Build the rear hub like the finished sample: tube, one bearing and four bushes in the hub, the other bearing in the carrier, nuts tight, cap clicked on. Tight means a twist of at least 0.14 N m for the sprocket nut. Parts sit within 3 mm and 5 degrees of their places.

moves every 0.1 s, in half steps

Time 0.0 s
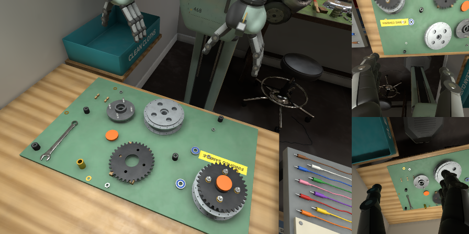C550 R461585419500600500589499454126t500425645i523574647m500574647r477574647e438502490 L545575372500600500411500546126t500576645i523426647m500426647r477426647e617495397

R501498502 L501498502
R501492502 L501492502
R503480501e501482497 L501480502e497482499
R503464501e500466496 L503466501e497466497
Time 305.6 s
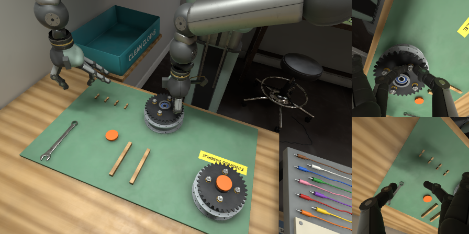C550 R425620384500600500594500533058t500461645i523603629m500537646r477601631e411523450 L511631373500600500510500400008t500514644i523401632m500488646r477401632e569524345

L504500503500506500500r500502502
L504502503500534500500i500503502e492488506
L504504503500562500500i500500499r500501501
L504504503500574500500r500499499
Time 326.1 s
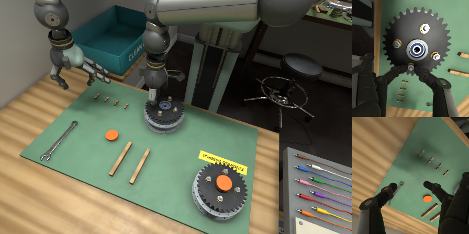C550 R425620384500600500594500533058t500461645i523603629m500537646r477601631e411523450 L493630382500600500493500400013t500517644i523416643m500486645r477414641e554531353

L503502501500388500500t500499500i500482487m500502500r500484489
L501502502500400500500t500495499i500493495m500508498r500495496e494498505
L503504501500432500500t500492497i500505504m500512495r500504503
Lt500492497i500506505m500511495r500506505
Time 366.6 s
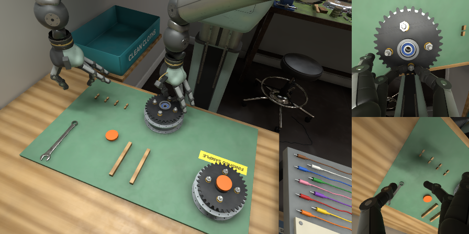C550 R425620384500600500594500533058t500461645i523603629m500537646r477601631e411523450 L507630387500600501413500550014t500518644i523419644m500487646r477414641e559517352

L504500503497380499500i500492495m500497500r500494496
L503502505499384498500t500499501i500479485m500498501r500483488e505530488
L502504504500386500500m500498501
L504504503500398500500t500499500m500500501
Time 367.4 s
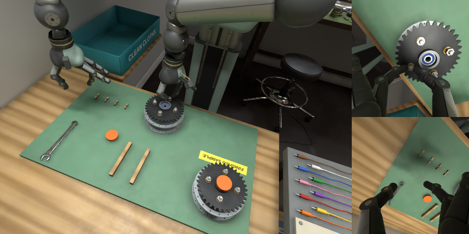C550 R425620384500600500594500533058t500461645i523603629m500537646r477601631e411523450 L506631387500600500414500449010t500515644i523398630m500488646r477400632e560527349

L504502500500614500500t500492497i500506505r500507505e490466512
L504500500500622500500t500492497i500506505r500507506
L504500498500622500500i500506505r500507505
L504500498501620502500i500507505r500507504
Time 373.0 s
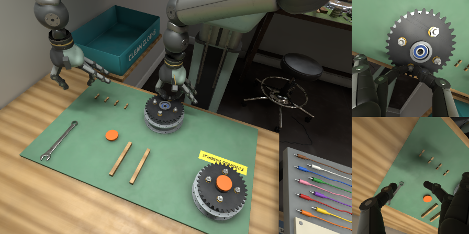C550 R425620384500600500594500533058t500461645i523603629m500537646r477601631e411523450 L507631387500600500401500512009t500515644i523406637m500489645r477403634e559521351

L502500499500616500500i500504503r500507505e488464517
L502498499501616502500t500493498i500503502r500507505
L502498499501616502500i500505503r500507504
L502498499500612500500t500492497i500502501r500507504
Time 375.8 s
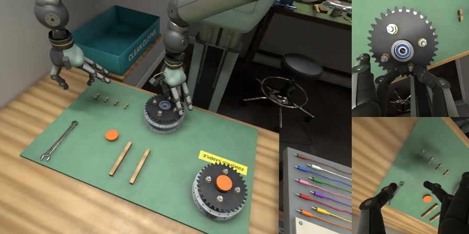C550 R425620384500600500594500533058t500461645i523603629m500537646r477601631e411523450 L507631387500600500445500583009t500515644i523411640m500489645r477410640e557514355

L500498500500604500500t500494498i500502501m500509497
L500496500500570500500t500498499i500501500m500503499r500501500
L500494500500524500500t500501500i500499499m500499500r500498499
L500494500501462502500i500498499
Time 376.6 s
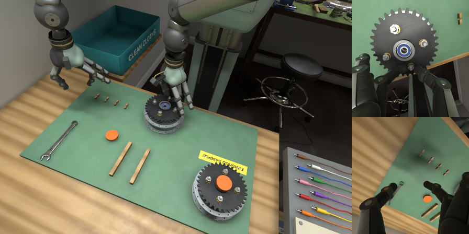C550 R425620384500600500594500533058t500461645i523603629m500537646r477601631e411523450 L507630387500600500425500567012t500517644i523411640m500487646r477410639e558516353

L502500504498382501500i500494496r500496497
L504500503498382501500t500502501i500491493m500497501r500496497
L504500505500382500500t500500501i500490491m500499501r500489491
L504502503500386500500t500499500i500493494m500503500r500490492
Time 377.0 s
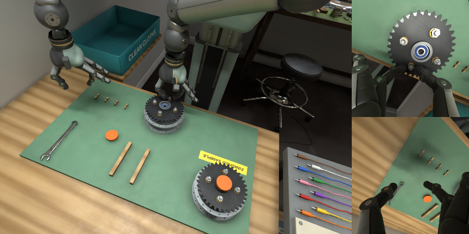C550 R425620384500600500594500533058t500461645i523603629m500537646r477601631e411523450 L507630387500600500401500485017t500518645i523404635m500484646r477406636e560523350

L503504501499402498500t500499500m500501500r500492493
L502504504499432498500t500497500m500503500e497516499
Lt500497499m500503499
L504502498500536500500t500494498i500501501m500508497r500501500
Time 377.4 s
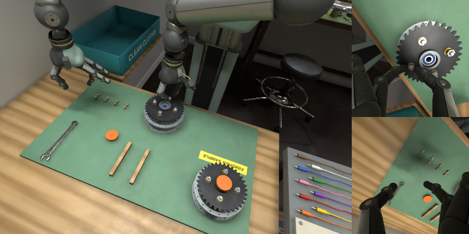C550 R425620384500600500594500533058t500461645i523603629m500537646r477601631e411523450 L506631387500600500421500439012t500517645i523399630m500487646r477400632e560527349

L505502497500590500500t500492497i500506505m500512495r500504503
L504500500500614500500i500508507r500506504
L504500500500622500500t500492497i500508506m500512495r500505503
L504500498501620502500i500507505r500502502
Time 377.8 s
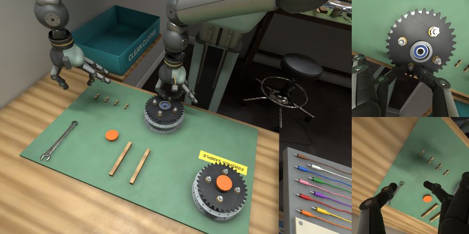C550 R425620384500600500594500533058t500461645i523603629m500537646r477601631e411523450 L507631387500600500401500511009t500515644i523406637m500489645r477411640e559521351

L502500499501618502500e490464516
L502498499500618500500i500501500r500499499
L502498499500618500500
L500498500500614500500r500502501
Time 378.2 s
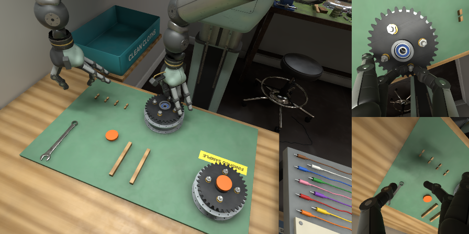C550 R425620384500600500594500533058t500461645i523603629m500537646r477601631e411523450 L507631387500600500445500584008t500515644i523415642m500489645r477411640e557513355

L500498500500604500500t500494498i500497498m500508497r500502501
L500496500501570502500t500498499i500498499m500503499r500501500
L502494499501524502500t500501500m500499500r500499499
L503494501500460500500r500498499
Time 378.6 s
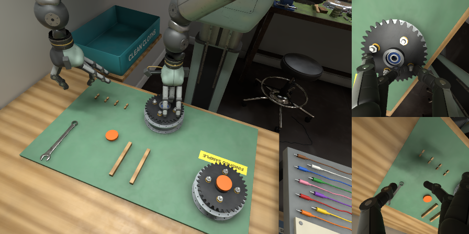C550 R425620384500600500594500533058t500461645i523603629m500537646r477601631e411523450 L506630387500600500493500600009t500515644i523415643m500488645r477413640e556509358

L503494501500408500500t500501500m500499500
L504498503500388500500t500502500m500498500
L504498503500390500500i500495497m500497500r500496498e508528485
L504498503500432500500t500502501i500493495m500496501r500492494
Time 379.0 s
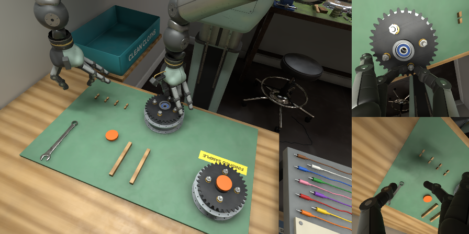C550 R425620384500600500594500533058t500461645i523603629m500537646r477601631e411523450 L507630387500600500428500569013t500517644i523413641m500486645r477410639e558515354

Lt500502501i500488491r500491493
L501498502500496500500t500502501i500491493m500497501r500492493
Lr500494495
Lr500496496
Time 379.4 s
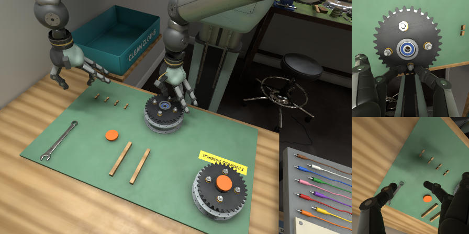C550 R425620384500600500594500533058t500461645i523603629m500537646r477601631e411523450 L506630387500600501420500560018t500518645i523406637m500483646r477400632e558516353

L503500501498492501500r500497498
L504500503498452501500i500490492
L504500503500408500500
L503502501500386500500
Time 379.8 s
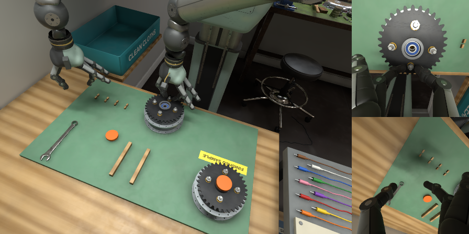C550 R425620384500600500594500533058t500461645i523603629m500537646r477601631e411523450 L507630387500600500404500529018t500519645i523401632m500483646r477397629e559519352

L501502502500384500500t500499500i500496497m500501500
L502502504500390500500t500498499m500503499e503530492
L504504503499400498500t500494498i500502501m500508497r500503502
L504504503499432498500t500498500i500499499m500502500r500500499
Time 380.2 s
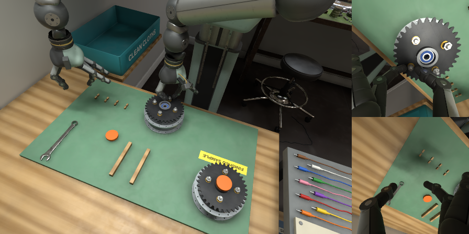C550 R425620384500600500594500533058t500461645i523603629m500537646r477601631e411523450 L506631387500600500414500449014t500517644i523399630m500486645r477399630e560526350

Lt500500501i500499499r500499499
L504502500500538500500t500498499i500501501m500503499r500498498
L505502497500592500500t500494498i500506505m500509496r500501501
L504502500500616500500t500493497i500506505m500511495r500505504
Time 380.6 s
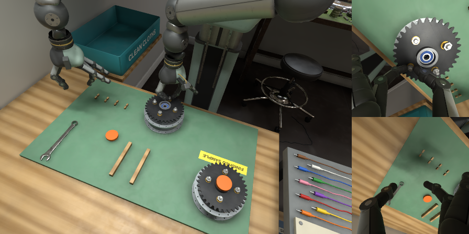C550 R425620384500600500594500533058t500461645i523603629m500537646r477601631e411523450 L506631387500600500406500466010t500515644i523400631m500487645r477402633e560525350

L503500501500622500500t500493498i500506505m500511496r500506504
L503500501500622500500i500506505r500506504e488462517
L502500499500620500500i500507505r500506504
L504500498500620500500i500507505r500507504
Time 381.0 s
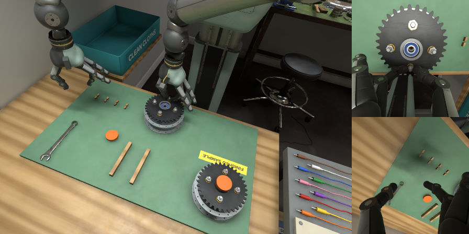C550 R425620384500600500594500533058t500461645i523603629m500537646r477601631e411523450 L506631387500600500415500553009t500514643i523407637m500488645r477409638e557517353

L502500499500616500500t500494498m500512496r500507504
L502500499500616500500i500505503r500506503
L502500499500606500500t500495498i500502501m500508497
L502498499500570500500t500498500i500499500m500503499r500499500e496490506
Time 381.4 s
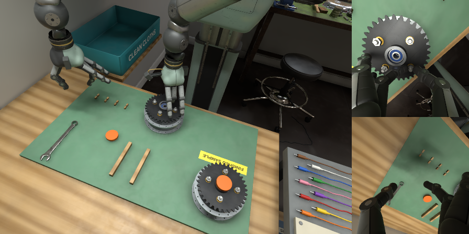C550 R425620384500600500594500533058t500461645i523603629m500537646r477601631e411523450 L506631387500600500482500598008t500514644i523414641m500488645r477417642e555511357

L502496499500522500500t500501500i500497498m500499500r500497498
L500496500501460502500r500497498
L501494502500410500500m500498500r500498499
L504496503500388500500t500501500
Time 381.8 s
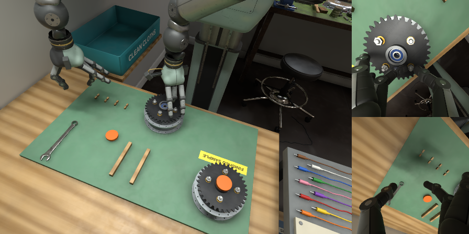C550 R425620384500600500594500533058t500461645i523603629m500537646r477601631e411523450 L506630387500600500461500592011t500515644i523411640m500487645r477413641e557513355

L504498503500384500500t500501500
L504500505500380500500i500496497m500498500r500496497
L504500503500380500500t500501500i500495497r500495496e507532488
L504500503500382500500t500502501i500493495m500498501r500492494
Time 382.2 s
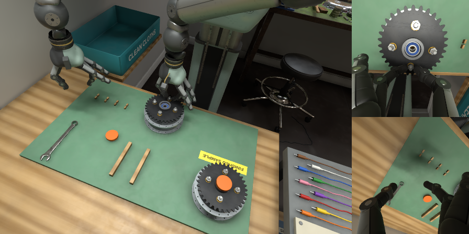C550 R425620384500600500594500533058t500461645i523603629m500537646r477601631e411523450 L506630387500600500404500528013t500516644i523408637m500485645r477410639e559521351

L502500504500384500500t500501501i500490492r500487490
L502502504498388501500t500499500i500493494m500502500r500490493
L504504503499400498500t500500501i500494494m500500501r500493495
L503504501500432500500
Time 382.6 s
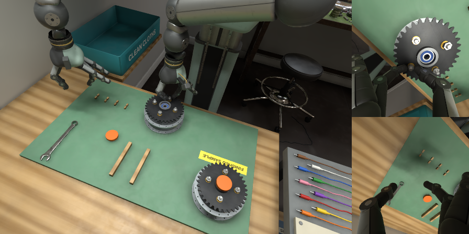C550 R425620384500600500594500533058t500461645i523603629m500537646r477601631e411523450 L506631387500600500414500449014t500517645i523400632m500485646r477398629e561528349

L503502501t500498499i500498498m500504499r500501500
L504504500499536498500t500494498i500500499m500509496r500503503
L505504497499590498500t500492496i500503502m500513494r500506505e489472510
L504502500500616500500t500493497i500505504r500507505
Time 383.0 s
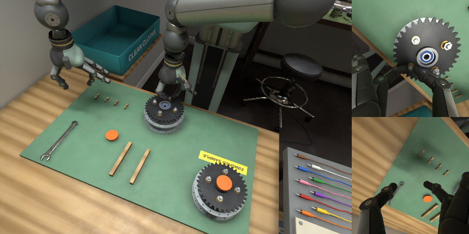C550 R425620384500600500594500533058t500461645i523603629m500537646r477601631e411523450 L506631387500600500406500466009t500515644i523405635m500488645r477402633e560526350

L504500498500622500500t500493498i500504503m500511496r500507505
L504500498500620500500i500503502r500507505
L502500499500620500500r500507504
L502500499500618500500r500507504
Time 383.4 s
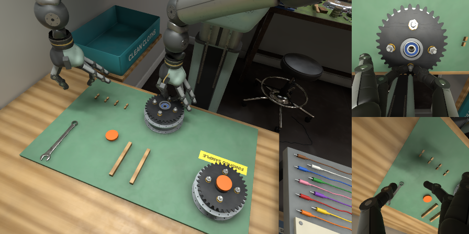C550 R425620384500600500594500533058t500461645i523603629m500537646r477601631e411523450 L506631387500600500415500552008t500514644i523412641m500488645r477411639e558519352

L501500497500618500500i500499499r500506503e487464520
L501500497500616500500r500507503
L500500500500602500500t500495499i500498499m500508497r500504502
L500498500500568500500t500498499i500498499m500502499r500499500
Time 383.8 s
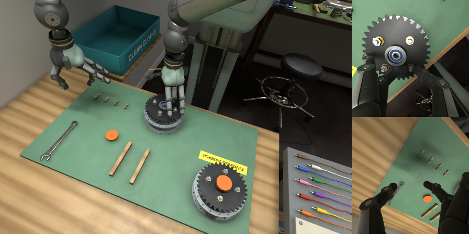C550 R425620384500600500594500533058t500461645i523603629m500537646r477601631e411523450 L506631387500600500481500598008t500514644i523415643m500489645r477419643e556512356

L502496499500524500500t500501500m500499500r500496498
L500494500501462502500
L501494502501410502500t500501500m500498500r500498499
L504498503500386500500t500501500m500498500e511530481
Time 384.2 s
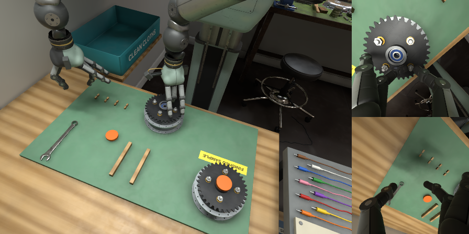C550 R425620384500600500594500533058t500461645i523603629m500537646r477601631e411523450 L506630387500600500462500592010t500515644i523413641m500487645r477415641e557513355

L504498503500382500500i500498499m500497500r500497499
L502498504500382500500t500502500i500494496r500494496
L502500504500380500500i500493495m500498501r500493496
L504502503500382500500t500502501i500491493m500498501r500491493e503532492
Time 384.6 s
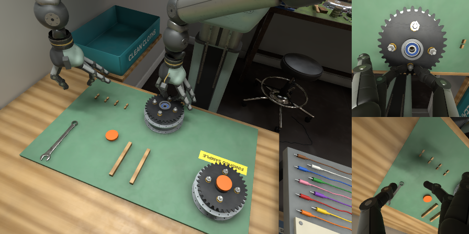C550 R425620384500600500594500533058t500461645i523603629m500537646r477601631e411523450 L506630387500600500404500529015t500517644i523409639m500485645r477409638e559521351

L504502503499384498500t500500501i500488490m500499501r500488491
L502502504500388500500t500499500i500490492m500502499
L504504503498398501500t500495498i500494495m500508497r500496496
L503502501498432501500t500498500i500495495m500502500r500496496
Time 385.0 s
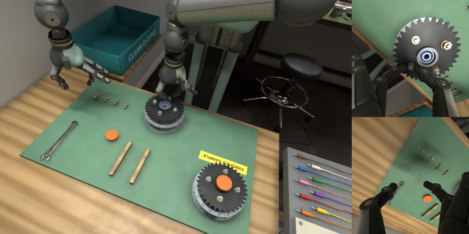C550 R425620384500600500594500533058t500461645i523603629m500537646r477601631e411523450 L506631387499600500414499449012t500516644i523400632m500486645r477401632e561528349

L503502501500474500500i500497497
L504502500499536498500t500497499i500501500m500503499r500497497
L506502499499590498500t500494498i500506505m500510496r500501500
L504502500502616499500t500493497m500511495r500504503
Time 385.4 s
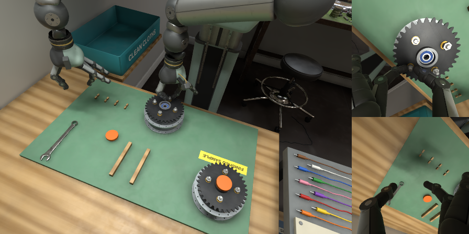C550 R425620384500600500594500533058t500461645i523603629m500537646r477601631e411523450 L506631387500600499406500467010t500515644i523401632m500488645r477404635e560526350

L504502500502620499500t500492497i500506505m500511496r500504503e489464514
L503500501500624500500i500507505r500503502
L502500499500622500500t500493498i500507505r500502501
L502500499500622500500i500507504
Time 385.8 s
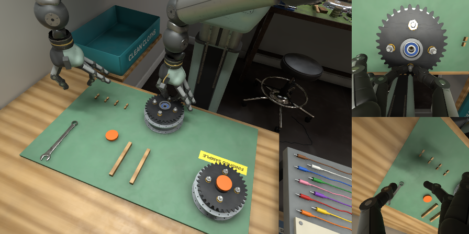C550 R425620384500600500594500533058t500461645i523603629m500537646r477601631e411523450 L506631387500600500415500553008t500514643i523409638m500488645r477412641e558519353

L502500499500616500500i500507504
L502500499500614500500i500507504r500497498
L502500499500604500500t500495498m500508497
L502498499501568502500t500498499i500499500m500503499r500498499
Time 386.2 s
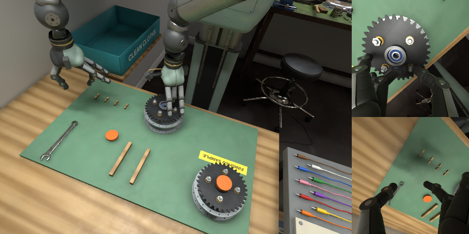C550 R425620384500600500594500533058t500461645i523603629m500537646r477601631e411523450 L506631387500600500482501598008t500514644i523417642m500488645r477415643e556512356

L502496499501524502500t500501500i500496498m500499500r500499500
L500494500500460500500
L501494502500408500500t500501500m500498500e505520488
L504498503500388500500t500501500i500499499m500498500r500501501
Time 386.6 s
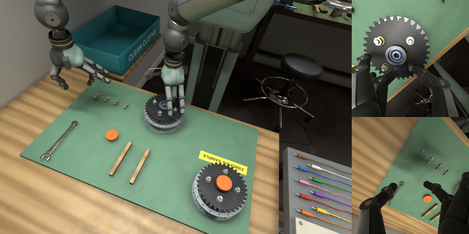C550 R425620384500600500594500533058t500461645i523603629m500537646r477601631e411523450 L506630387500600500462500592010t500515644i523413641m500487645r477415642e557513355

L504498503500390500500t500503501i500493495m500497501r500492495
L504498503500430500500t500503501i500489492m500497501r500491494
Lt500503501i500488492m500497501r500487490
Lt500503501i500491494r500491493
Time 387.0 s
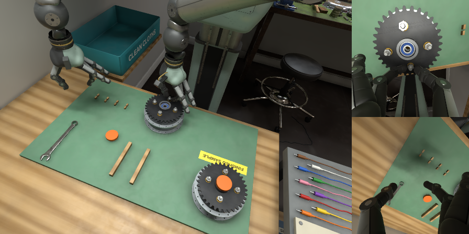C550 R425620384500600500594500533058t500461645i523603629m500537646r477601631e411523450 L507630387500600500420500560015t500517644i523403634m500484646r477406637e558517353

Li500495496r500493494
L503500501500492500500i500498498m500499500r500493494
L503502501500456500500t500501500i500498498r500496496
L503502501498418501500i500496497r500496496
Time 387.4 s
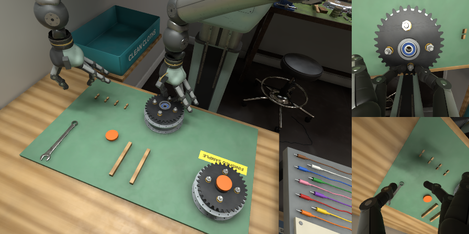C550 R425620384500600500594500533058t500461645i523603629m500537646r477601631e411523450 L506630387500600500412500548019t500519645i523400632m500483646r477400631e559519352

L504502503498400501500r500498498
L504500503500394500500t500498500i500498498m500501501e505528491
L502502504500394500500t500497499m500503499
L502504504500400500500t500492497i500504504m500511496r500504504
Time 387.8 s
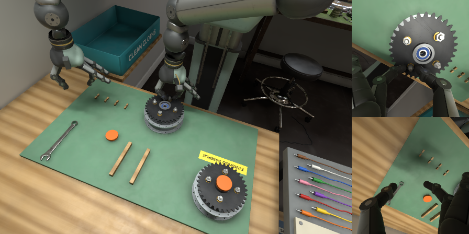C550 R425620384500600500594500533058t500461645i523603629m500537646r477601631e411523450 L506631387500600500403500474017t500518645i523397629m500484646r477397629e560525350

L503504501500438500500t500485494i500506505m500522490r500506505
L504502500t500481491i500506505m500527486r500506505
Lt500485494i500506505m500520491r500506505
Lt500491497i500506505m500512495r500506505
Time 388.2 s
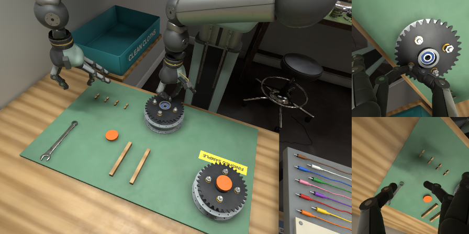C550 R425620384500600500594500533058t500461645i523603629m500537646r477601631e411523450 L506630387499600500414500449002t500512642i523403634m500492643r477404634e561528349

hold
L504506498499506498500i500501501m500513494r500501501
L504506498500530500500t500495499m500507498r500499499
L505508497500558500500t500500501i500497498m500501500r500497498
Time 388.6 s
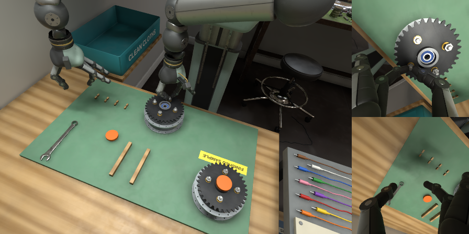C550 R425620384500600500594500533058t500461645i523603629m500537646r477601631e411523450 L506630387500600500410500456003t500512643i523407637m500491644r477407637e560527349

L505510497500570500500i500497497m500500501r500496497
L505510497500574500500i500496497r500495496
L505510497500574500500
L505508497498572501500t500499500i500496496m500504499r500497497e490478512
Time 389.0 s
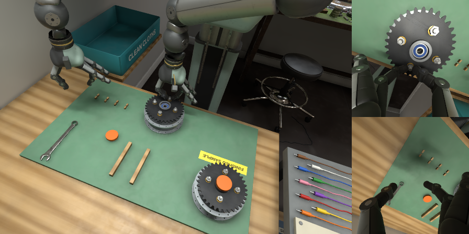C550 R425620384500600500594500533058t500461645i523603629m500537646r477601631e411523450 L506631387500600500400500506008t500513643i523405635m500487645r477405636e560524350

L505506497498574501500
L503506496499568498500
L503506496499544498500
L504506498500518500500t500499500i500496497m500504499r500496497
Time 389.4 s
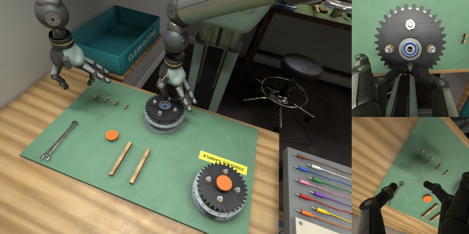C550 R425620384500600500594500533058t500461645i523603629m500537646r477601631e411523450 L506631387500600500413500549009t500513643i523406637m500487645r477406637e558519352

Lt500499500i500498499m500502499r500498499
L504504498t500501500i500499500m500501500r500499500
L504500498m500499500r500501501
L504498498t500501500
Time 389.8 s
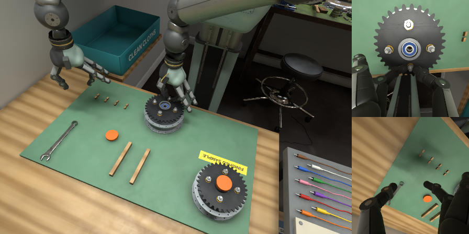C550 R425620384500600500594500533058t500461645i523603629m500537646r477601631e411523450 L506631387500600500414500550011t500515643i523405636m500486646r477405636e558519352

L503496501t500501500m500499500
L503494501t500501500m500499500
L503494501t500501500
hold
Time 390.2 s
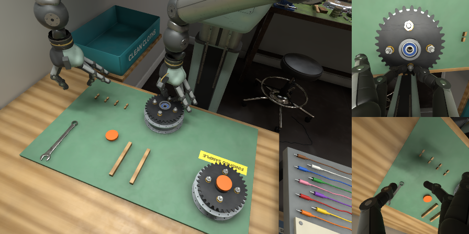C550 R425620384500600500594500533058t500461645i523603629m500537646r477601631e411523450 L506630387500600500414500551013t500516644i523407637m500485646r477406636e559518352

Lt500502500i500496497m500499500r500497497
Lt500503501i500494495m500498501r500494495
L503500501500494500500t500501501i500491492m500499501r500492493
L504502503500460500500t500498500i500494494m500504499r500495496
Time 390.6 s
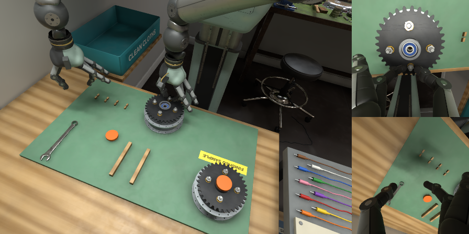C550 R425620384500600500594500533058t500461645i523603629m500537646r477601631e411523450 L506630387500600500413500550017t500518644i523403634m500484646r477401632e559518352

L504506503500430500500t500500501i500494495m500501500r500497497
L504506503500446500500t500497500m500503500
L503502501t500497501m500503501
Lt500497501
